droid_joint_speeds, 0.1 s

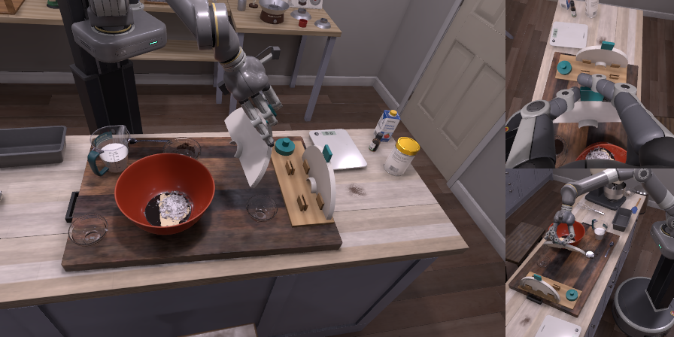R joints 24 41 23 72 3 66 -5, 787 27 325, 30 50 -82, 86 -51 0, 38, tips 0 -27 174, 30 -12 170, 0 34 179, -30 96 176. Torso joints 862. Base. Camera 1213 -575 852, -41 56 -72, 72 68 12

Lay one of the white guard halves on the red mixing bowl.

[-0.40, -0.08, -0.43, -0.25, -0.95, 0.69, 0.13, 0.85, 0.000, 0.000, 0.000, 0.000, 0.000, 0.000, 0.000, 0.000, 0.000, 0.000, 0.000, 0.000, 0.000, 0.000, 0.000, 0.00]
